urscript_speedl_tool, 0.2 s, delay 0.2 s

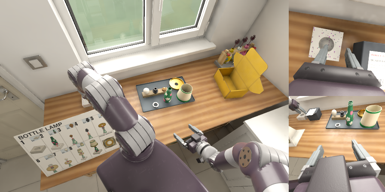R 214 750 271, -45 47 76, 86 0 51, 94. L -360 828 563, -14 89 44, 96 1 28, 55. Base. Head 50 56. Camera 897, 0 83 56, 100 0 0

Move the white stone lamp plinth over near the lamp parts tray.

speedl(in_tool([0.001, 0.000, 0.002, 0.00, 0.00, 0.00]), a=5) # right
rq_move(0) # right
speedl(in_tool([-0.002, 0.001, 0.067, 0.00, 0.00, 0.00]), a=5) # left
rq_move(106) # left
set_base([0.000, 0.000, 0.00])
set_head([0.00, 0.00])
